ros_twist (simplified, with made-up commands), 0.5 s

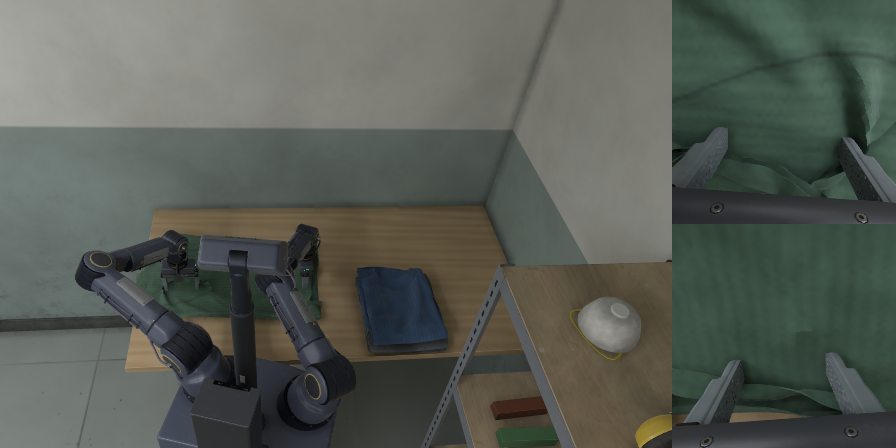R 598 -6 17, 0 0 -100, 95 32 0, 70. L 441 404 20, 0 0 -100, -32 95 1, 95. Base. Camera -716 -264 1603, 71 9 -70, 20 -98 8

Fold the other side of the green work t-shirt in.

right_twist: {linear: {x: 0.026, y: -0.067, z: 0.001}, angular: {x: 0.00, y: 0.00, z: 0.00}}
right_gripper: {position: 0.070}
left_twist: {linear: {x: 0.026, y: 0.008, z: 0.001}, angular: {x: 0.00, y: 0.00, z: 0.00}}
left_gripper: {position: 0.100}
cmd_vel: {linear: {x: 0.000, y: 0.000}, angular: {z: 0.000}}
